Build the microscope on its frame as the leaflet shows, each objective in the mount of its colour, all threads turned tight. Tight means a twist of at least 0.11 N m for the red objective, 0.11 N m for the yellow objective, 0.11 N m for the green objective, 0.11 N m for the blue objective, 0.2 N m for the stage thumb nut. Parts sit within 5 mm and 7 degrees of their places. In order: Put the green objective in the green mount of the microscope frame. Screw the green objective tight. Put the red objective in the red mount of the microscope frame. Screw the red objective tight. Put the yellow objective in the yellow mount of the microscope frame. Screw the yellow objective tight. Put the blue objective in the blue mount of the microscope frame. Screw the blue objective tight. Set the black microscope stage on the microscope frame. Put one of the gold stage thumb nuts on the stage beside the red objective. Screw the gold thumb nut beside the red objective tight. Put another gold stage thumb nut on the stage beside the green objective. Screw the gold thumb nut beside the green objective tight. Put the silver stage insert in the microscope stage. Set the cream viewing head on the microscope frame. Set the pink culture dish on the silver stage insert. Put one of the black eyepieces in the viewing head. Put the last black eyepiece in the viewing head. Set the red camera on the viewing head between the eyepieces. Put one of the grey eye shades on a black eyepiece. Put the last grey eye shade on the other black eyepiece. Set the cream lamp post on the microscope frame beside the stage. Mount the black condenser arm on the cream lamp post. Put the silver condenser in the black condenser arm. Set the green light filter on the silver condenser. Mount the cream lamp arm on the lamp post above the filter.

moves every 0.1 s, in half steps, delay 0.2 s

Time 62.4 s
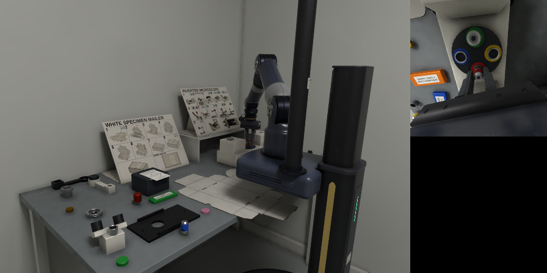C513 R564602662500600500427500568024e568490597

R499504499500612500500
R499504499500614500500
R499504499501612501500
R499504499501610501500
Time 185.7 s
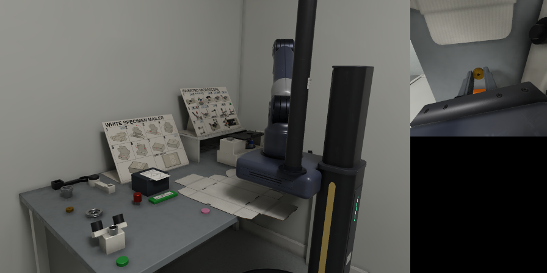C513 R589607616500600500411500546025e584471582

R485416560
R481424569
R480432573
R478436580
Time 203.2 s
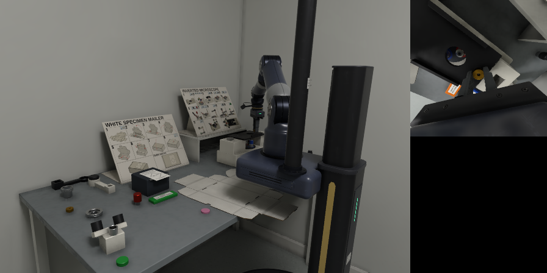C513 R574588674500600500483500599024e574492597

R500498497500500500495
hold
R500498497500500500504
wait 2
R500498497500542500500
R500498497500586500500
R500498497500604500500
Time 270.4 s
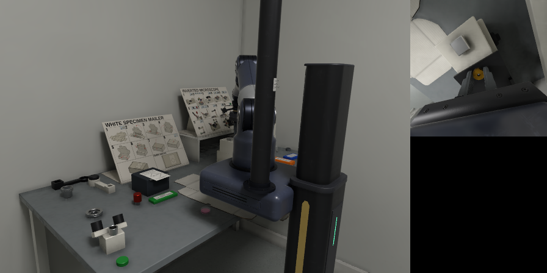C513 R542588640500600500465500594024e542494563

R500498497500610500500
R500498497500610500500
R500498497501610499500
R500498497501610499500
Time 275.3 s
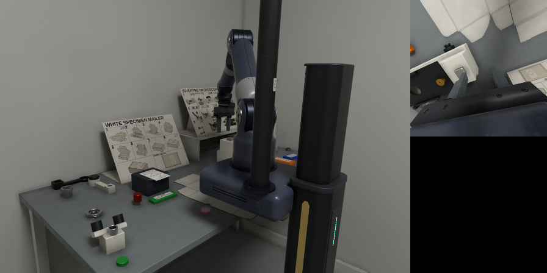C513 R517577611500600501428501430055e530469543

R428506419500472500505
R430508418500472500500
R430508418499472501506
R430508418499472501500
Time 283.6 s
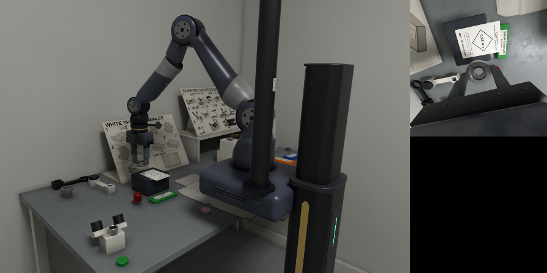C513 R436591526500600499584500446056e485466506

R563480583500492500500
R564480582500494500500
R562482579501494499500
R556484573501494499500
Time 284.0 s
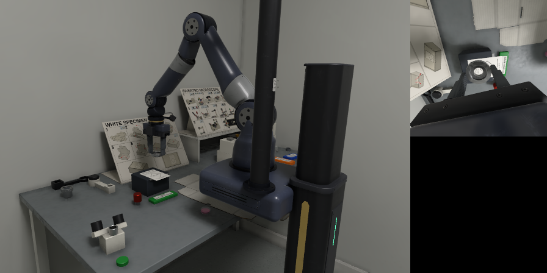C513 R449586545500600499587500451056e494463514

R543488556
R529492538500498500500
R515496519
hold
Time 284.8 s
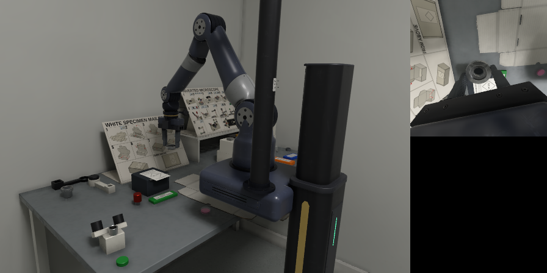C513 R459584558500600500589500454056e500462520

hold
R500500497
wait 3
B500496500
B500485500
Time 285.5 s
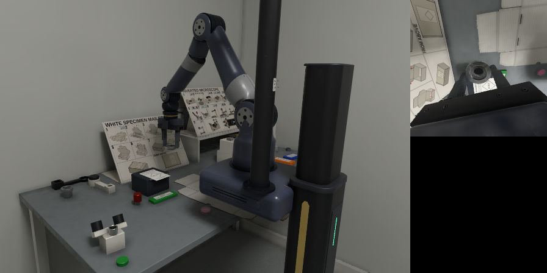C513 R459584558500600500589500454056e500462520

B500470500
B500457501
B500448501
B500444501
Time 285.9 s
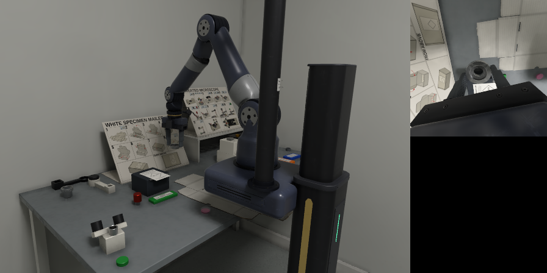C513 R467584566500600500589500454056e508462528

B501446500
B501453500
B500463501
B500476501
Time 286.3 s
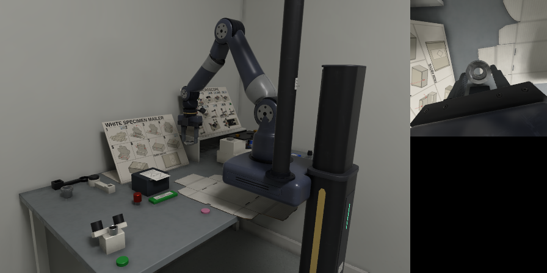C513 R482584584500600499589500454056e523462545

R500498497
hold
hold
hold
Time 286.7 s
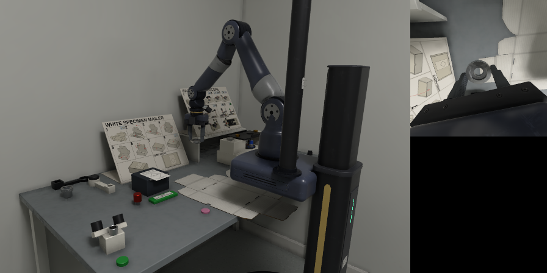C513 R486584588500600499589500454056e527462550

hold
R522494518500498500500
R543488539500496500500
R562482560500494500500
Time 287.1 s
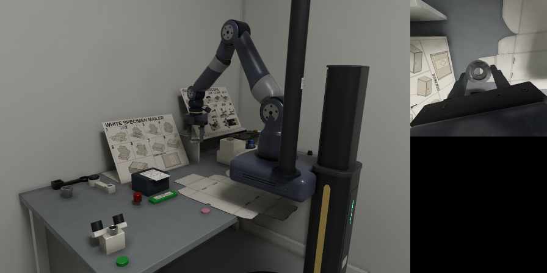C513 R487584589500600500589500455056e528462550

R574480573500492500500
R580480576500492500500
R581480577501494499500
R579482575501494499500
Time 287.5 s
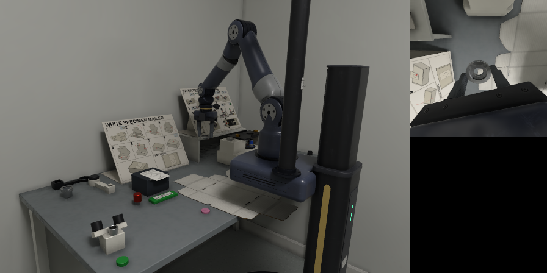C513 R502580604500600499591500459056e537461556

R579482575500492500500
R579482575500492500500
R580484576501492499500
R580486576501492499500
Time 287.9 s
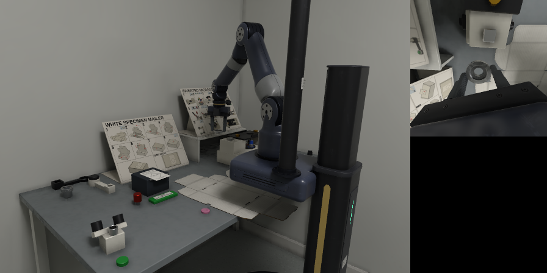C513 R519576621499600499593500464056e545462562

R579486575501492499500
R580486576500494500500
R577488576500494500500
R577490576501492499500
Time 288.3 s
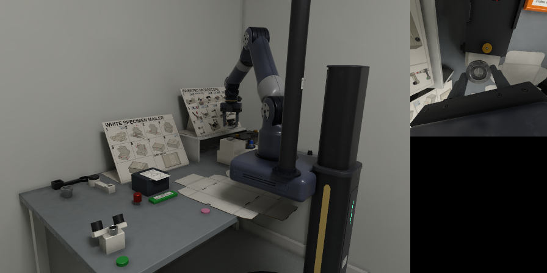C513 R536573638500600499595500470056e553466570

R580492576501492499500
R579496575500492500500
R577502573500492500500
R568512565501494499500
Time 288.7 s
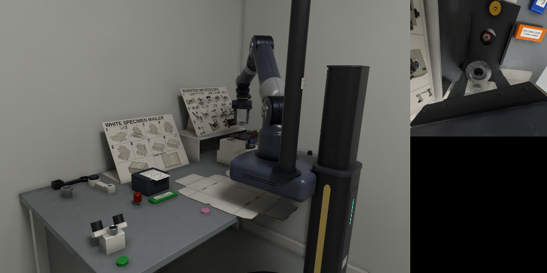C513 R552572655500600499597500476056e561475580

R553520549
R530518527501498499500
R511512509
R500504500
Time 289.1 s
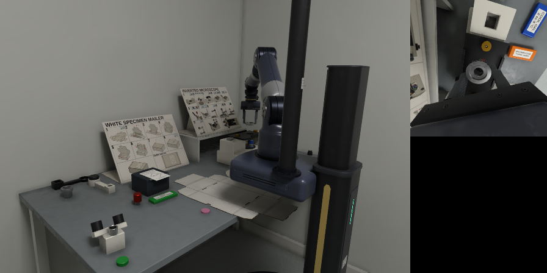C513 R564576666500600499598500479056e566485588

hold
hold
hold
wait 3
R499498496
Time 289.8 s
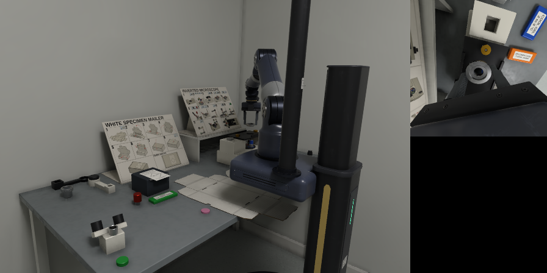C513 R564576666500600500598500479056e566485588

hold
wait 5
R499516487501500501500
R497536476
R498542480
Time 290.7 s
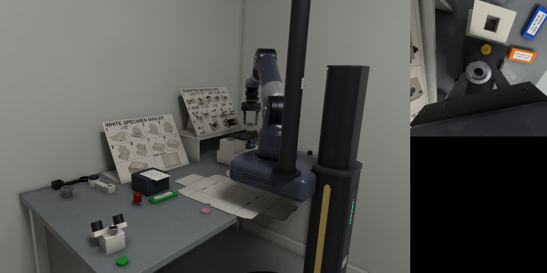C513 R564577666500600500598500479056e566485588

R498538489
R500530494
R500518497
R500514497
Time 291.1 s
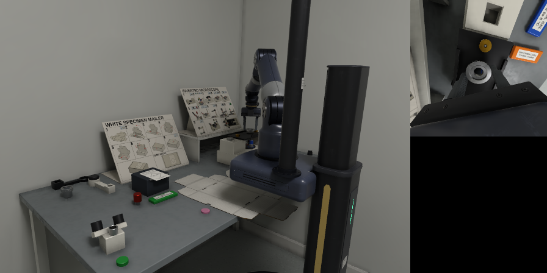C513 R563586662500600500598500479056e566486588

R500514497
hold
hold
hold
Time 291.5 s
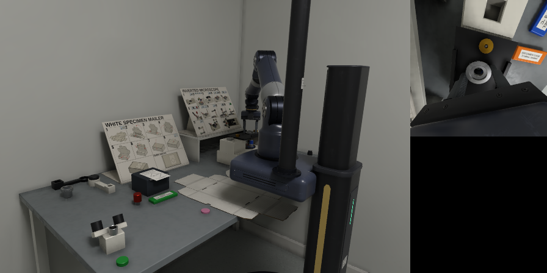C513 R563589662500600500598500479056e566487589

R500500500500500500510
R500500500500500500508
hold
R500498497
hold
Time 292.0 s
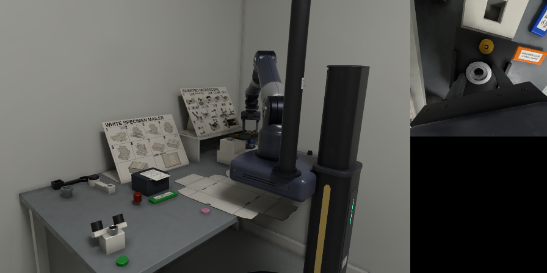C513 R563589663500600500598500479064e566487589

hold
R494472487500498500500
R486450470500496500500
R470448443501492501500
R457462420500490500503
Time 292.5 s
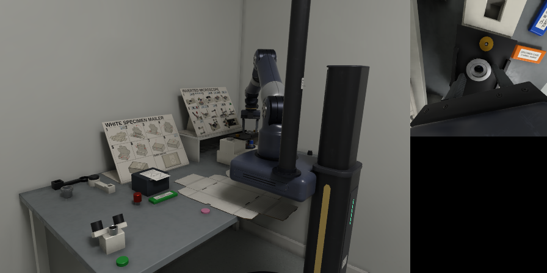C513 R562584660500600500598500480064e565482586

R451472407500490500500
R449482406499490501500
R448488404499488501500
R448490404500488500500
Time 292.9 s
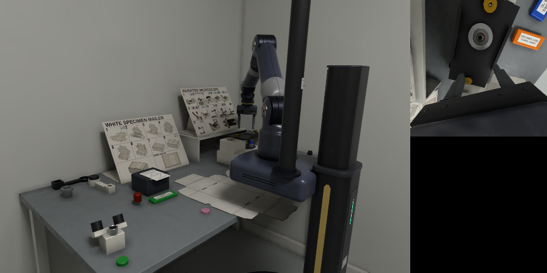C513 R552578641499600501599501488067e560468574

R448492404500490500500
R448496407499490501503
R446498405499490501500
R448498404500490500500
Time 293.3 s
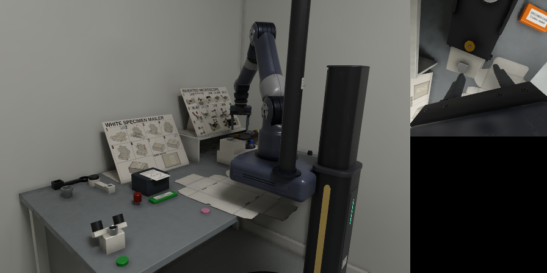C513 R541576621499600501600501496069e555459561

R448498404499490499500
R448500407497490500500
R448502404499490501500
R448502404500488500503
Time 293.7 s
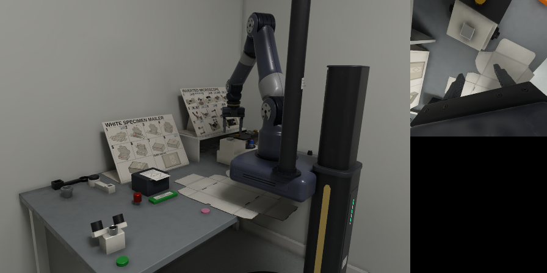C513 R529576600500600500600500504070e551453549

R448502404500488500500
R446504405499490501500
R446504405499490501500
R448504407499490501500
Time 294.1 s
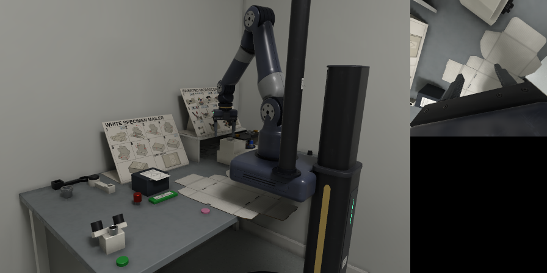C513 R518577579500600501599500512073e547450539

R448506407499490501500
R448506404499488501500
R446506405499488501500
R448506410499490501500
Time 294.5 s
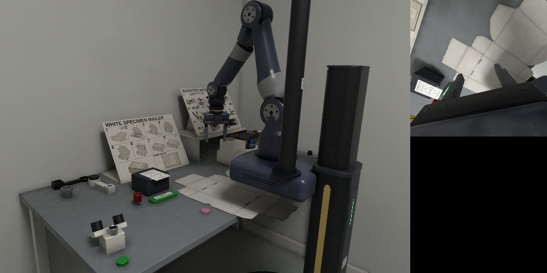C513 R506578558500600500598500520073e543448530

R448508407499490501500
R448508407499490501500
R446508408499490501500
R445508407499490501500
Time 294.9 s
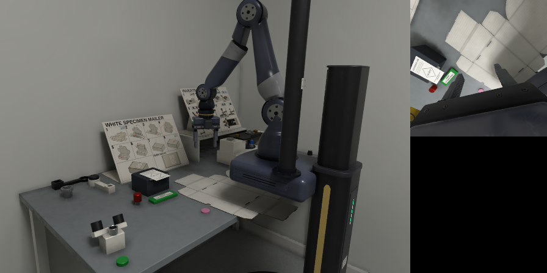C513 R496580538500600501596500528073e537449522

R445508407499490501500
R445510407497490500500
R445510407497488500500
R444510405499488501500
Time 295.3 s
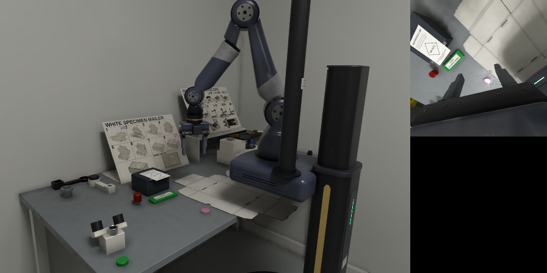C513 R484582517500600500594500535073e529451514

R446510405500490500500
R446512405500490500500
R445512407499490501500
R446512408499490501500
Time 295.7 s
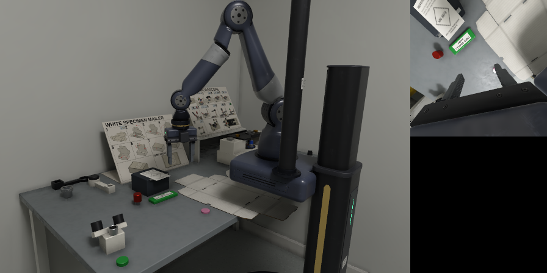C513 R473584496500600501590499543073e521456504

R446512408499488501500
R448514410499488501500
R448514407497490500500
R448514407497490500500
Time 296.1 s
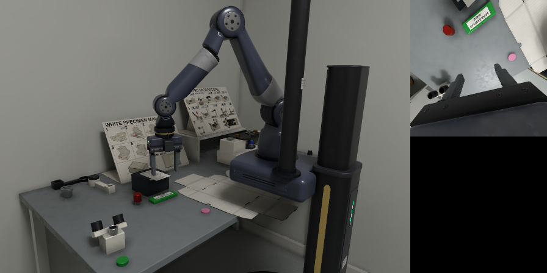C513 R461587476500600501587500550073e513463494

R449514408499490501500
R448516407500490500500
R449518408500490500500
R449520408499490501500
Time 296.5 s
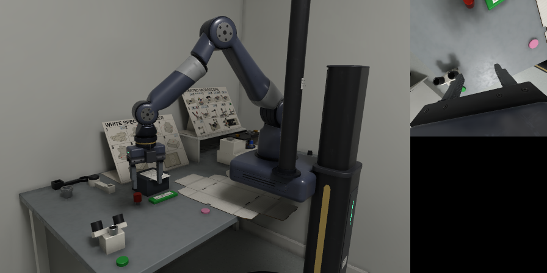C513 R450591455501600500583499556073e505474482

R450524410499490501500
R453526416499490501500
R461530430499492501500
R473530449499494501500
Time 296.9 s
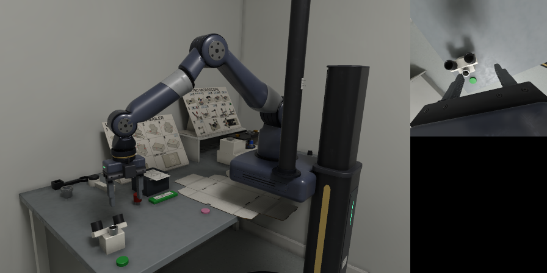C513 R439596436501600500578499563073e499489472

R484520474
hold
hold
hold
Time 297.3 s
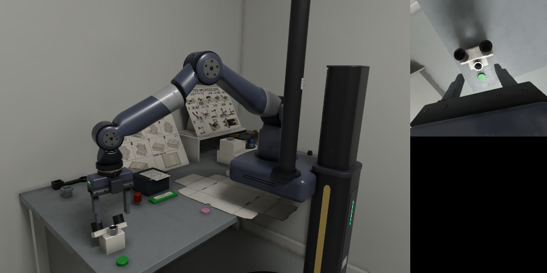C513 R435601428500600500576500565073e496497468

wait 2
R503498503
hold
R503498503
hold
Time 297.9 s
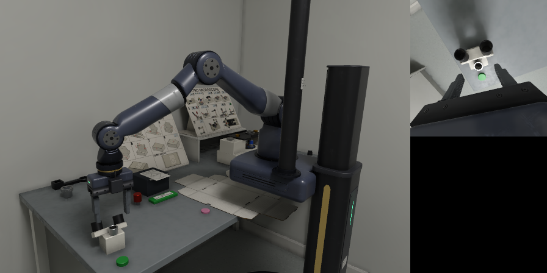C513 R435601429500600500576500565073e496497468

hold
R501498501
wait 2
R500520500
R500542500
R501560499
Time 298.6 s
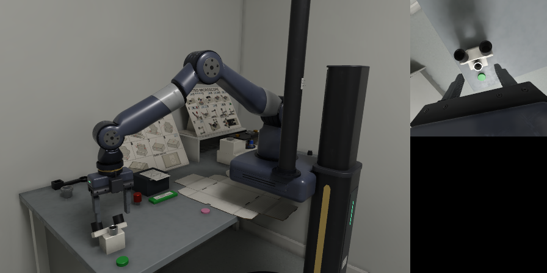C513 R435602429500600500576500565073e496498468

R501566499
R501560501
R501548501
R501536501
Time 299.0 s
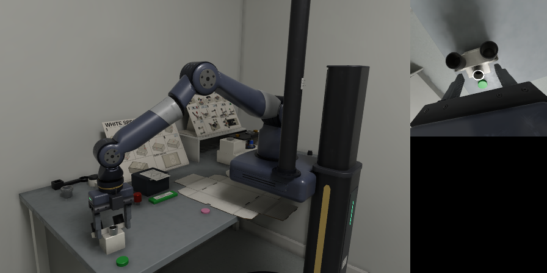C513 R435616429500600500576500565073e493507466

R501526501
R501514501
hold
hold
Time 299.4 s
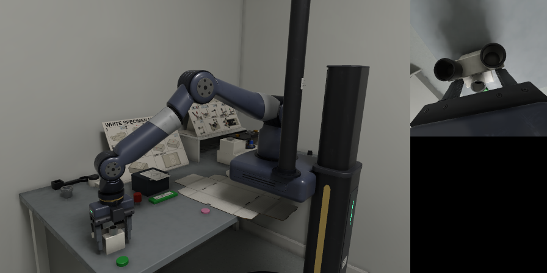C513 R435622429500600500576500565073e492511465

R501498501500500500460
R501498501500500500460
R501498501500500500460
R503498500500500500460
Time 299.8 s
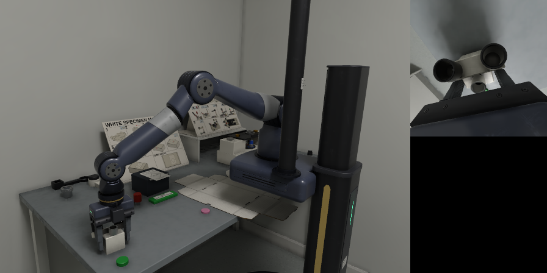C513 R435622429500600500576500565059e492511465

R503498500500500500490
R503498500500500500490
R501498501500500500490
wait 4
R504480504500498500500
R508462512500494500500
R518448538500488500500
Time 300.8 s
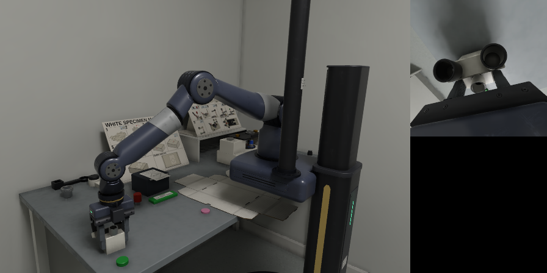C513 R435622429500600500576500565056e492510465

R534446567501482501500
R541448587501478501500
R545456591500478500500
R548462597500476500500
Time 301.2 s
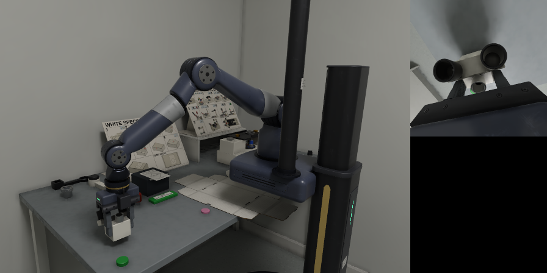C513 R440612439500600500569500572056e495494472

R549462599501476499500
R549464596501476499500
R549466596501476501500
R549468599501476501500
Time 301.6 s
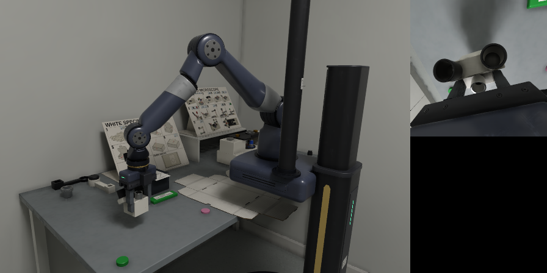C513 R450605460500600499555500583056e500479484

R549468599501476499500
R548470597501476499500
R549470596501476501500
R549470599501476501500
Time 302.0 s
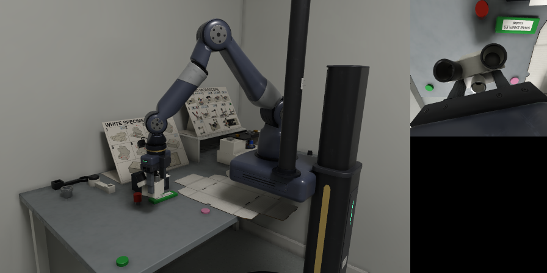C513 R460599481500600499539500592056e506468496

R550470600501476499500
R548472597501476499500
R549472599500476500500
R549472599500476500500
